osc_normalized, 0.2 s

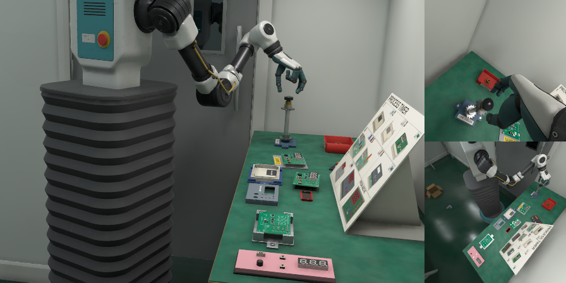R 522 -361 208, 1 -1 -100, 36 -93 1, 48, tips 12 15 124, 25 79 126, 6 78 126, -10 41 58, -22 41 52. Base. Camera -1198 -1031 464, 84 48 -25, 50 -86 4

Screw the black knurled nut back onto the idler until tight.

[-0.065, 0.043, 0.100, -0.059, -0.147, 0.100, -0.47, 0.004, -0.009, 0.000, 0.000, 0.013, 0.000, 0.000, 0.011, 0.000, 0.001, 0.003, 0.019, 0.003, -0.003, 0.017, 0.000, 0.000, 0.000]
